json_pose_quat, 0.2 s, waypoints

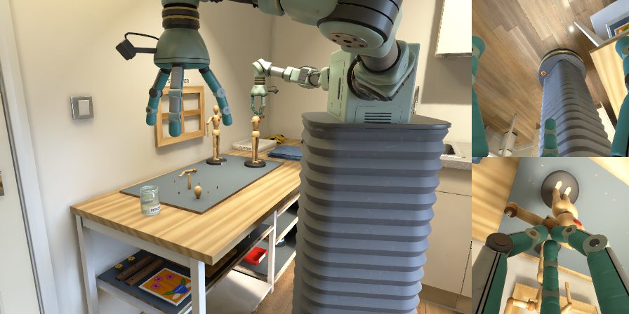R 363 -709 309, 0 0 -100, 44 90 0, 6, tips 0 -12 147, 8 5 147, -11 7 147. L 455 472 407, 0 1 -100, 91 -42 -1, 142, tips 0 82 147, 71 -41 147, -71 -41 147. Base. Camera 310 989 475, 10 -96 -24, -99 -11 0
{"right": {"position": [0.363, -0.709, 0.309], "rotation": [0.001, -0.227, -0.974, 0.002], "gripper": 0.006, "thumb": [0.000, -0.012, 0.147], "index": [0.008, 0.005, 0.147], "middle": [-0.011, 0.007, 0.147]}, "left": {"position": [0.455, 0.472, 0.407], "rotation": [0.004, -0.843, -0.538, 0.000], "gripper": 0.142, "thumb": [0.000, 0.082, 0.147], "index": [0.071, -0.041, 0.147], "middle": [-0.071, -0.041, 0.147]}, "base": [0.000, 0.000, 0.000]}

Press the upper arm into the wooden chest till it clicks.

{"right": {"position": [0.362, -0.709, 0.302], "rotation": [0.002, -0.227, -0.974, 0.001], "gripper": 0.000, "thumb": [0.000, -0.006, 0.147], "index": [0.004, 0.002, 0.147], "middle": [-0.006, 0.004, 0.147]}, "left": {"position": [0.454, 0.472, 0.407]}}
